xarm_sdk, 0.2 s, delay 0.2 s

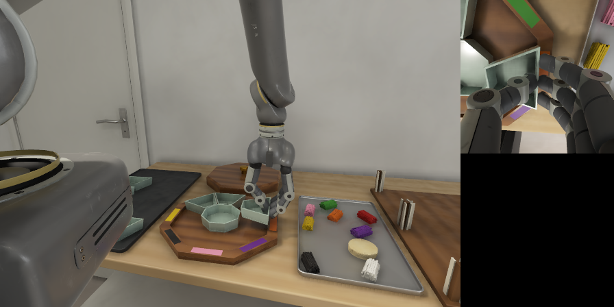R 430 -327 894, 1 0 -100, -23 -97 0, 0, tips 0 -11 176, 30 9 178, 0 9 177, -30 10 178. Base. Camera -155 -222 1193, 96 -1 -27, -2 -100 -2
arm.set_servo_cartesian([430.0, -327.1, 894.4, -179.8, -0.7, -13.3])
arm.set_gripper_position(0)
arm.move_thumb(0.0, -10.7, 175.6)
arm.move_index(30.3, 8.8, 178.0)
arm.move_middle(0.0, 9.4, 177.3)
arm.move_ring(-30.3, 9.6, 177.8)
base.move(0.0, 0.0, 0.0)

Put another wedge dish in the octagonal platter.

arm.set_servo_cartesian([430.9, -322.2, 868.5, -179.6, -0.9, -13.3])
arm.move_thumb(0.0, 2.8, 169.1)
arm.move_index(30.3, 1.3, 175.0)
arm.move_middle(0.0, 2.4, 174.8)
arm.move_ring(-30.3, 2.1, 174.8)
